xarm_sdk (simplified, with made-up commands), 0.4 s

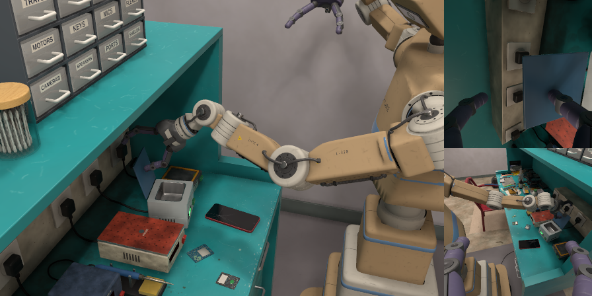R 315 -180 496, 21 84 -49, 96 -26 -5, 126, tips 0 -74 146, 0 74 147. L 714 158 207, 81 15 -56, -55 -11 -83, 81, tips 0 49 147, 0 -49 146. Camera 219 1074 830, 23 -83 -51, -96 -28 1
right.set_servo_cartesian([314.6, -179.7, 496.3, -174.3, -60.3, 69.7])
right.set_gripper_position(850)
right.move_thumb(0.0, -74.4, 146.1)
right.move_index(0.0, 73.6, 146.7)
left.set_servo_cartesian([713.5, 157.7, 206.6, -124.1, -0.2, -79.4])
left.set_gripper_position(543)
left.move_thumb(0.0, 48.7, 146.5)
left.move_index(0.0, -48.5, 146.2)

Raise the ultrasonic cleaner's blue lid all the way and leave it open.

right.set_servo_cartesian([314.2, -179.7, 496.4, -174.4, -60.2, 69.9])
left.set_servo_cartesian([716.6, 158.0, 206.2, -124.0, -0.3, -79.5])
left.set_gripper_position(539)
left.move_thumb(0.0, 48.0, 145.5)
left.move_index(0.0, -48.2, 146.2)
